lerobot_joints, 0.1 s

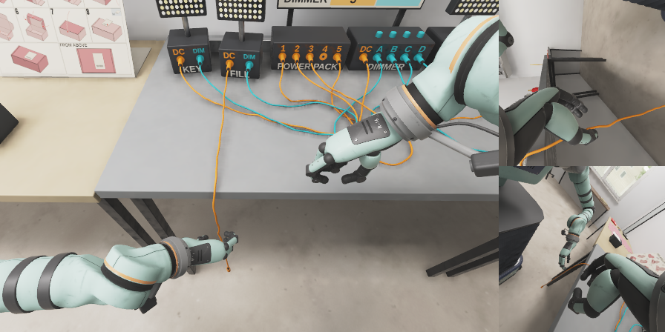R joints 72 66 -29 123 133 -94 10, 441 -124 910, 0 0 -100, 1 100 0, 9, tips 14 24 90, 15 55 92, 5 36 63. L joints 51 58 -65 136 27 -57 11, 434 71 702, 66 -1 -75, 1 100 -1, 33, tips 12 -16 105, 18 -61 105, 4 -62 105. Torso joints 113. Base. Head 0 34. Camera 243 0 1203, 61 0 -79, 0 -100 0
{"right_j1.pos": 71.9, "right_j2.pos": 65.8, "right_j3.pos": -29.4, "right_j4.pos": 122.5, "right_j5.pos": 133.4, "right_j6.pos": -93.9, "right_j7.pos": 9.6, "right_grip.pos": 11, "right_thumb_x.pos": 14.3, "right_thumb_y.pos": 23.8, "right_thumb_z.pos": 90.2, "right_index_x.pos": 14.6, "right_index_y.pos": 54.6, "right_index_z.pos": 92.1, "right_middle_x.pos": 5.2, "right_middle_y.pos": 36.3, "right_middle_z.pos": 62.5, "left_j1.pos": 50.8, "left_j2.pos": 58.5, "left_j3.pos": -65.2, "left_j4.pos": 136.2, "left_j5.pos": 27.3, "left_j6.pos": -56.9, "left_j7.pos": 11.1, "left_grip.pos": 40, "left_thumb_x.pos": 12.5, "left_thumb_y.pos": -16.3, "left_thumb_z.pos": 104.6, "left_index_x.pos": 17.9, "left_index_y.pos": -60.8, "left_index_z.pos": 105.4, "left_middle_x.pos": 3.6, "left_middle_y.pos": -62.1, "left_middle_z.pos": 105.3, "t1.pos": 112.8, "forward.pos": 0.0, "left.pos": 0.0, "turn_left.pos": 0.0, "pan.pos": -0.1, "tilt.pos": 33.9}

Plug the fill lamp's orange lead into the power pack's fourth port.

{"right_j1.pos": 71.9, "right_j2.pos": 65.7, "right_j3.pos": -29.4, "right_j4.pos": 122.5, "right_j5.pos": 133.4, "right_j6.pos": -93.9, "right_j7.pos": 9.5, "right_grip.pos": 11, "right_thumb_x.pos": 14.4, "right_thumb_y.pos": 23.7, "right_thumb_z.pos": 90.1, "right_index_x.pos": 14.6, "right_index_y.pos": 54.6, "right_index_z.pos": 92.1, "right_middle_x.pos": 5.1, "right_middle_y.pos": 36.5, "right_middle_z.pos": 62.8, "left_j1.pos": 46.8, "left_j2.pos": 55.8, "left_j3.pos": -66.0, "left_j4.pos": 130.1, "left_j5.pos": 17.8, "left_j6.pos": -51.5, "left_j7.pos": 8.3, "left_grip.pos": 28, "left_thumb_x.pos": 13.0, "left_thumb_y.pos": -25.9, "left_thumb_z.pos": 102.5, "left_index_x.pos": 17.4, "left_index_y.pos": -53.9, "left_index_z.pos": 103.4, "left_middle_x.pos": 3.6, "left_middle_y.pos": -58.4, "left_middle_z.pos": 103.8, "t1.pos": 112.9, "forward.pos": 0.0, "left.pos": 0.0, "turn_left.pos": 0.0, "pan.pos": -0.3, "tilt.pos": 33.8}
